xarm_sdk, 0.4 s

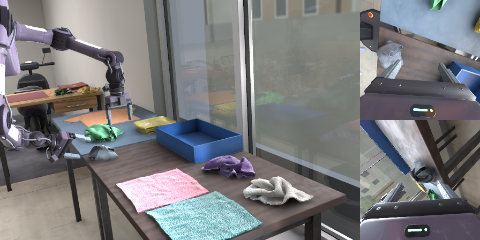R 326 25 77, 89 20 -41, -46 45 -77, 93. L 534 106 147, 0 0 -100, 97 23 0, 100. Base. Camera 49 -1496 544, 43 87 -25, 88 -46 -8
right.set_servo_cartesian([325.7, 25.0, 77.3, -118.1, 29.3, -91.8])
right.set_gripper_position(719)
left.set_servo_cartesian([534.3, 106.4, 147.2, -179.8, -0.1, 103.2])
left.set_gripper_position(773)
base.move(0.0, 0.0, 0.0)

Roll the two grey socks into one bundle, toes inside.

right.set_servo_cartesian([327.7, 25.6, 77.2, -124.2, 43.2, -101.7])
right.set_gripper_position(773)
left.set_servo_cartesian([534.6, 106.4, 147.2, -179.8, -0.1, 103.2])
base.move(0.0, 0.1, 0.0)
